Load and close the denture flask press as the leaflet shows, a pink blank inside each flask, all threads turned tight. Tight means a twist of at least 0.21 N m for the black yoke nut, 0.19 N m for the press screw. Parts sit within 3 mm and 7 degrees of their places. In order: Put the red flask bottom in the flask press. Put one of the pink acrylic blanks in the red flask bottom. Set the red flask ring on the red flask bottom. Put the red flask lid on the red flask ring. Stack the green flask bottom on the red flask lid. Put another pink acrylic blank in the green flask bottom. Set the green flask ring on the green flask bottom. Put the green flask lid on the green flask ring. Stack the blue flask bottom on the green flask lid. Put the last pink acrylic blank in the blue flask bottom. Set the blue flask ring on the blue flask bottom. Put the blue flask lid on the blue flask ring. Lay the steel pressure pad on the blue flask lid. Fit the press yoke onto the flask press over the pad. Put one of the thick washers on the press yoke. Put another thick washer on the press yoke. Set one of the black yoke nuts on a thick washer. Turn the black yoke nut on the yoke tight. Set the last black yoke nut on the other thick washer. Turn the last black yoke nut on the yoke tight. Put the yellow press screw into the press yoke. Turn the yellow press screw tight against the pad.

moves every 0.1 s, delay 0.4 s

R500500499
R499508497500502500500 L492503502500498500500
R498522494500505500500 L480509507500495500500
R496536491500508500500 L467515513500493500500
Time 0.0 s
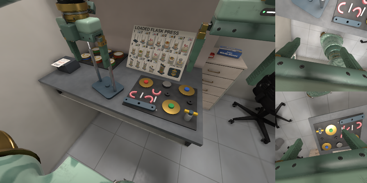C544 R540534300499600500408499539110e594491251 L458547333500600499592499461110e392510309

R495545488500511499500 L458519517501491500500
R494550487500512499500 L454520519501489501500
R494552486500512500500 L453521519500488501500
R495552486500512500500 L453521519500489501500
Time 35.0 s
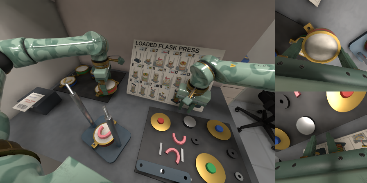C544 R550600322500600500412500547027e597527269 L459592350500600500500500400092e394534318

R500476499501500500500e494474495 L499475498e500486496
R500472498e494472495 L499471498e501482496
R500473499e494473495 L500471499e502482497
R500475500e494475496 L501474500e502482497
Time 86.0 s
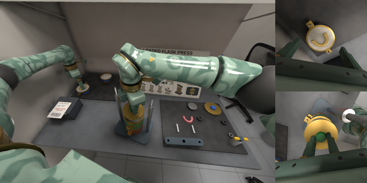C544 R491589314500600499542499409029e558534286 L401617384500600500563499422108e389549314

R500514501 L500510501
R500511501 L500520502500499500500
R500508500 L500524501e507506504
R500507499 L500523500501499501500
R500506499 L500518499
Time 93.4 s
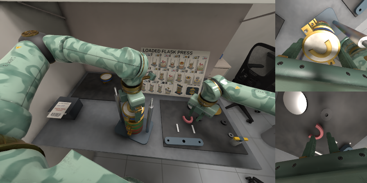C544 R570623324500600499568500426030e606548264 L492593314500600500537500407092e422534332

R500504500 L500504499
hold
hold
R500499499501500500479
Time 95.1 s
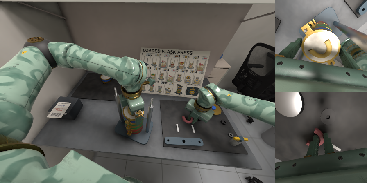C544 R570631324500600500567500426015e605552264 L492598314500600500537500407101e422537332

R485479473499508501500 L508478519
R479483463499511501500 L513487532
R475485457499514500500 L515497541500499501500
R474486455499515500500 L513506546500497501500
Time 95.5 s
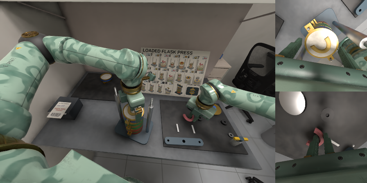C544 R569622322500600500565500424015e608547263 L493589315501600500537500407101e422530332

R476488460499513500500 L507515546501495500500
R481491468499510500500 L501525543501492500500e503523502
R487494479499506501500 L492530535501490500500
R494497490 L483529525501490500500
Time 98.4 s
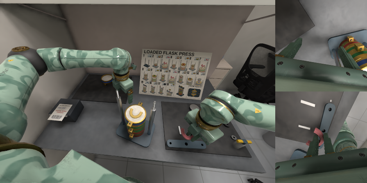C544 R553612295499600499540500409015e612546258 L479604345499600500563501422101e408542330

B512519500
B505509500
hold
hold
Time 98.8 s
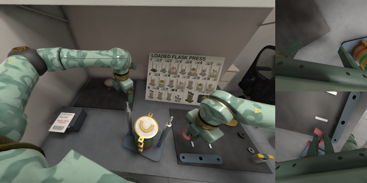C544 R553612295500600499540499409015e613546257 L480604345500600500563500422101e409542329

hold
hold
hold
hold
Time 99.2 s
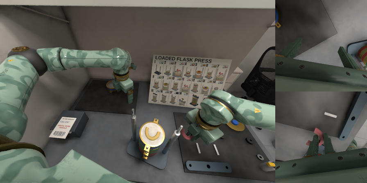C544 R553612295499600499540499409015e613546256 L479604345500600500563500422101e409542328

hold
hold
hold
R492489501 L498503512
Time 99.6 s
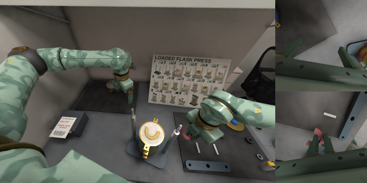C544 R553612295499600499540499409015e614546256 L479604345500600500563500422101e409542328

R483477502 L496506526
R475468504 L489508537
R471463505 L481509542500500500507
R468460505500499500500 L476509543
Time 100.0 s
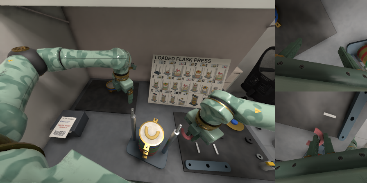C544 R553612295499600499540499409015e613545257 L479604345500600500563500422101e409543328

R468460504 L473509542
R467462502 L472508542
R465466498 L472508542
R461477490500501500500 L472508543
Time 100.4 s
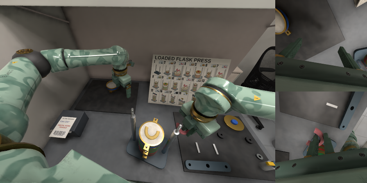C544 R542598297499600499541500409015e606537265 L474608362500600500563500422108e410546328

R459488482500502500500 L473509541
R462497478500502500500 L477508535
R469503479500502501500 L482508527
R480508485 L490512516
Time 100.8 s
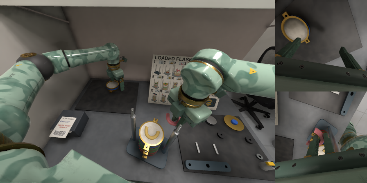C544 R527582297500600499541499409015e594529274 L463612380500600500563500422108e413548329

R490511492 L496516507
R497508497500500500500 L499511502500501501500
L500504500
hold
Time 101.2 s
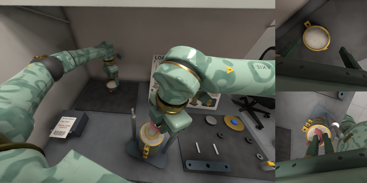C544 R512582288500600499538499408015e584531279 L454616394500600500563500422108e420551330

hold
hold
hold
hold
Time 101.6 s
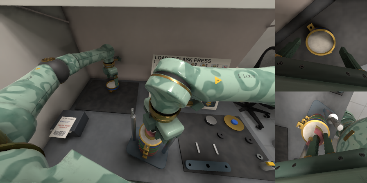C544 R510585287499600499538499408015e583533280 L453620395499600500562500422108e421553331

hold
R499505500500501500500 L498508498501498499500
R498510500 L496517496
R498511499501501499500 L496521497500498500500
R499508499 L499519498500499500500
R500507499 L500515499
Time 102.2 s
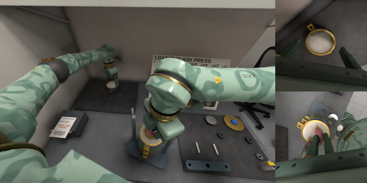C544 R510585288499600499538499408015e583533280 L453620395500600500562500422108e421553330

R500507499 L500510500
L500505500
R500502500
hold
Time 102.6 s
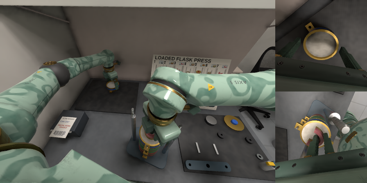C544 R510589288500600500537500407015e582535280 L452629393500600500564500424108e421557330

L500499499500500500460
L500499500500500500460
L500500500500500500460
L500500500500500500490
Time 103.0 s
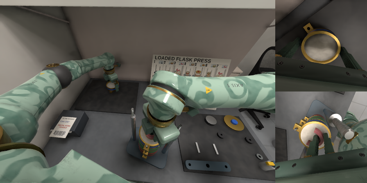C544 R510590288500600500537500407015e582536281 L452631394500600500564500424108e422558330

L500500500500500500490
L500500500500500500490
hold
hold
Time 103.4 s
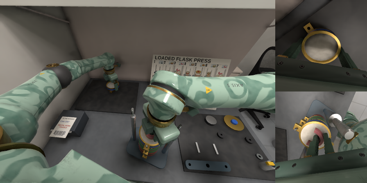C544 R510590288500600500537500407015e582536281 L452631394500600500564500423092e422558330

hold
hold
R500502500500500500512
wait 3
R500493500 L500492500
R500483501 L500479500
R505477505500501501500 L503466497500501500500
R512480511500503501500 L508458491500503500500e486478500
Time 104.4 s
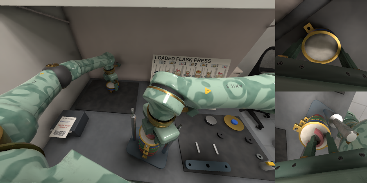C544 R510591288500600500537500407027e582536281 L452631394500600500564500424092e422558330

R522485519499504500500 L516460482500506500500
R531490525499504500500 L524467473500509500500
R538497522500503500500 L530477466499511500500
R542507513 L534485462499512500500
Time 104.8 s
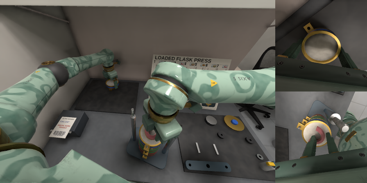C544 R512584289499600500536500407027e585531279 L453621393500600500564500423092e418552330

R544515505500499500500 L536491460499513500500
R545519501500498500500 L536494459500513500500
R545520499500497500500 L536495460500512500500
R544520498500497499500 L536495460499512500500
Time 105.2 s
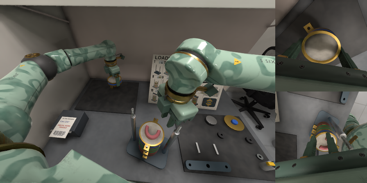C544 R525581299499600499531499405027e596530272 L463609381500600500553500415092e413547328

R538518499500497499500 L536494460499512500500
R530514499 L535493461500512500500
R519508499500499500500 L531492465500511500500
R508503499 L524493473499508500500
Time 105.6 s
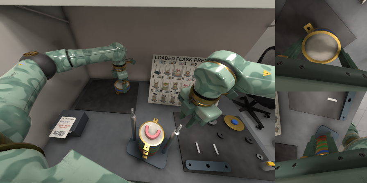C544 R544589300499600499535499406027e609534261 L478607364500600501536501407092e415547330

L515494483499505499500
L506497492
L501498498500501500500
hold
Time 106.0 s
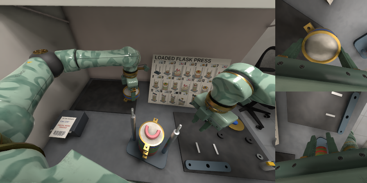C544 R556595300499600499537499407027e614536256 L491605349499600501521501402092e422545332

hold
B498498504
B491491514
L500498498 B483482527
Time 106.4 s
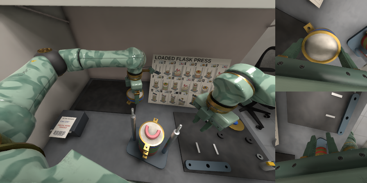C544 R556595299499600499537499407027e614536256 L494604346500600500517500401092e423545332

B476475539
B472470547
B471469548
B473472543
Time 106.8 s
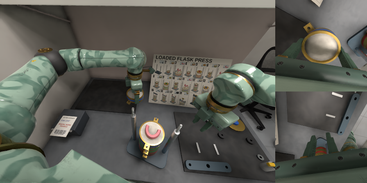C545 R556595299499600498537499407027e614535255 L494604345499600499517500401092e422545328

B479479533
B488487520
hold
hold
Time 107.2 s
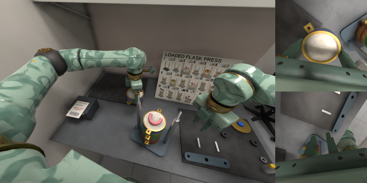C544 R556595300499600499537499407027e614536256 L494604346500600500517500401092e422545330

hold
hold
hold
hold
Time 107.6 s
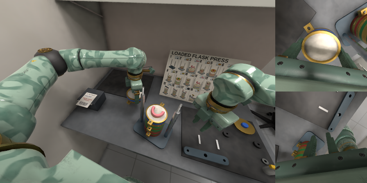C544 R556595300499600499537499407027e614536256 L494604346499600500517500401092e423545332

hold
hold
hold
R514503501 L512490498
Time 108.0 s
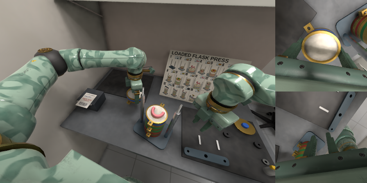C544 R556595300499600499537499407027e614536256 L494604346499600500517500401092e423545332

R529506504 L525482498500499500500
R542509506 L536474497500498500500
R549511508500500500519 L541469494
R551512509 L541466487501498500500
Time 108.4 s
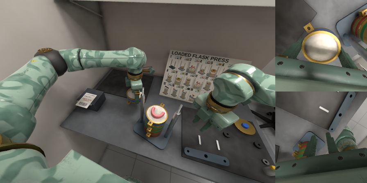C544 R556595300499600499537499407027e615536255 L495604346499600500517500402092e425545332

R552512508 L537465479
R552511508 L530466471500499499500
R552511508 L522469463500499499500
R551511508 L510477455500500499500
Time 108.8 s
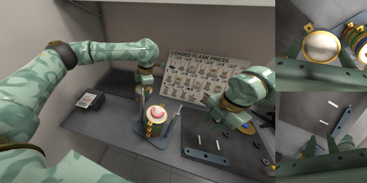C544 R575599303499600499537499407046e621537245 L510593344499600500519500402092e440536334

R552511509 L499485451500502500500
R552511509 L491493454499503500500
R552511509 L488499461499503500500
R552511509 L491505474
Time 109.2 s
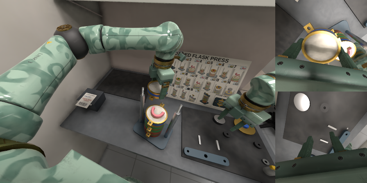C544 R597605307499600499537499407046e623539239 L521580330500600501521501402092e449526333

R551511509 L495509487500501500500e499509502
R545511509 L498507496e500510502
R535511508 L499503499e499504501
R521514504 Le499499500
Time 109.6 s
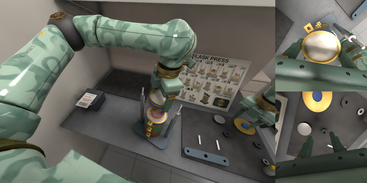C544 R620610310499600499537499407046e623541240 L518578312500600500518500402092e448522332

R509516502
R502511501
R499504500
hold
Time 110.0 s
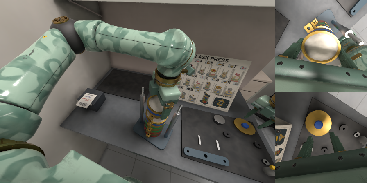C544 R637615313499600499537499407046e621545245 L517581310500600500517500401092e448525332

L499498499
hold
hold
R499499500
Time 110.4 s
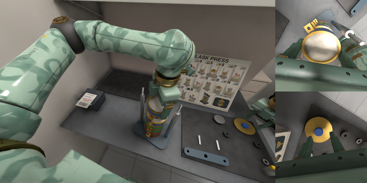C544 R638619313499600499537499407046e620546245 L517581310500600500517500401092e448525332

hold
R499499500
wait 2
L499507499500499500500
R500500500 L499514499
R499507503 L498514499499499500500
R499514506 L499509499
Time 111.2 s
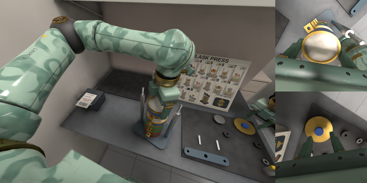C544 R638619314499600499537499407046e620546246 L517581310500600500517500401092e448524333

R499517505501500499500 L499508499
R500516502 L500508499
R500512500 L500508499
R500508499 L499507500
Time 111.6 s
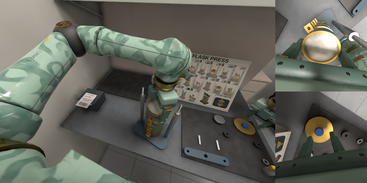C544 R638621315499600499537499407046e619548248 L517586310500600500519500402092e448528333

R500504499 L499504500
hold
hold
R500499500500500500460
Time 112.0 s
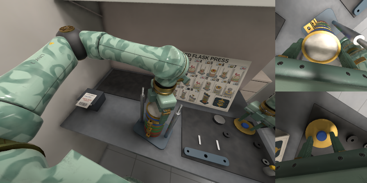C544 R638628316500600500537500407046e617552249 L517590310500600500518500402092e448531334

R500499500500500500460
R499499500500500500460
R499500500500500500490
R499499500500500500490
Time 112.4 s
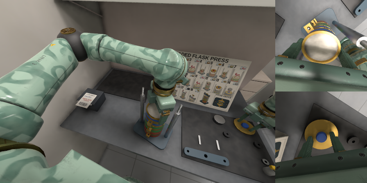C544 R638628316500600500537500407043e617552249 L517591311500600500519500402092e448531334

R499499500500500500490
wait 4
L500501499500500500510
L500501499500500500509
hold
hold
R500492499 L499492500
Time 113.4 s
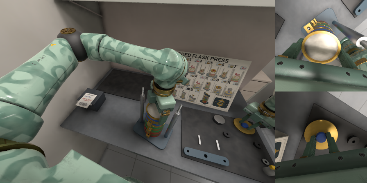C544 R638628316500600500537500407029e617552249 L517591310500600500518500402092e448531334

R499478499 L500479501
R493466501500499500500 L503473507
R482461502499497500500 L508477517500499500500
R470461504499495501500 L514485530500497500500
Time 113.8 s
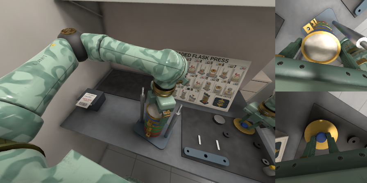C544 R638628316500600500537500407029e618551249 L517591310499600499518500402101e448531334

R462463506499494501500 L519490541501496500500
R457467506500493501500 L519496547501496500509e516507499
R453471504500493500500 L512503548500497500500e512515501
R449474503500493500500 L500514545e502520503
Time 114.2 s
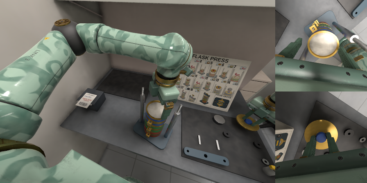C544 R633615317500600499539499408029e620543247 L520582316500600499520499402101e449525333

R447478502499493501500 L486526540501500500500
R447478502500493501500 L476533534502501500500
R447480500500493501500e491487512 L471539528501502500500
R447480500500493500500 L470541525
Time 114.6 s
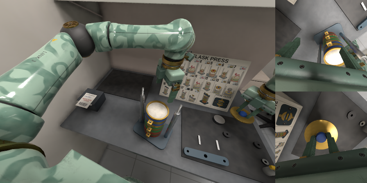C544 R614601319500600499548499412029e620536247 L526581335499600499524499403110e453530333

R447481500500493500500 L470543523501502500500
R447482501500493501500 L470544521501502500500
R448481501500493501500 L471543520500502500500
R448481500500493500500 L475538518500502500500
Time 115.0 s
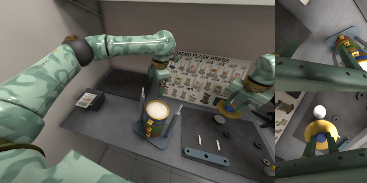C544 R593593319500600499557500418029e616531252 L517596349499600499523500403110e445541334

R448480500500493500500 L480530514
R448481500500493500500 L487519508501501500500
R448481501500493501500 L494508503
R448482501500493501500
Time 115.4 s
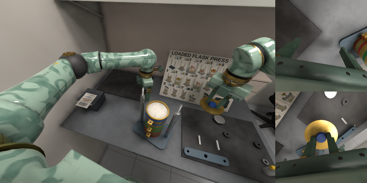C544 R570586320500600499565500424029e609527260 L505615359499600499520499402110e437553333

R448482500500493500500
R448484498501493500500
R449485493501494500500
R453489486500495501500
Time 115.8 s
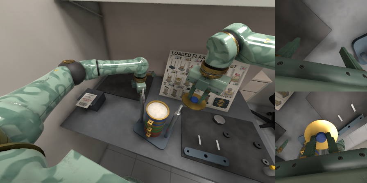C544 R548578320499600499573500431029e598523270 L500622362499600500518500402110e435556332

R461493480500496501500
R473499481500497500500
R485506487
R493508494
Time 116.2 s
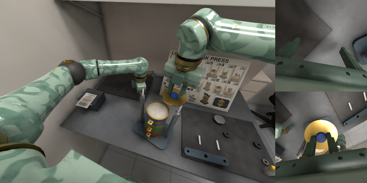C544 R526572318500600499579500439029e584519277 L500622362499600500518500402110e435556332

R498505498
hold
hold
hold
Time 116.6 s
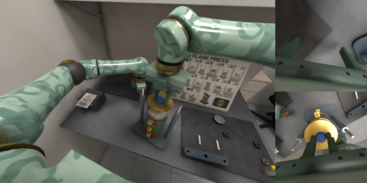C544 R515573312500600499581499441029e580520279 L500622362499600500518500402110e435556332

hold
hold
R501499499
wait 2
R500498499
hold
